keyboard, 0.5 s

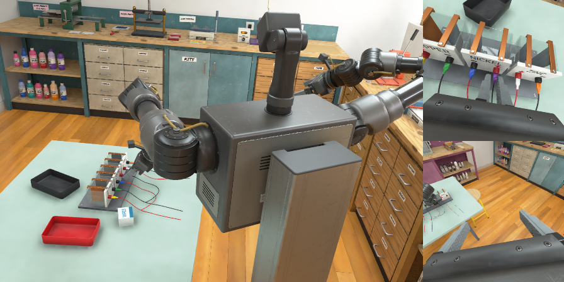R 372 475 1365, -61 55 58, 59 -18 79, 110. L -280 833 1252, -65 76 4, 6 0 100, 14. Base. Camera 880, 3 47 88, 100 -6 0

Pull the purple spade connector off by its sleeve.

L> d11 x13
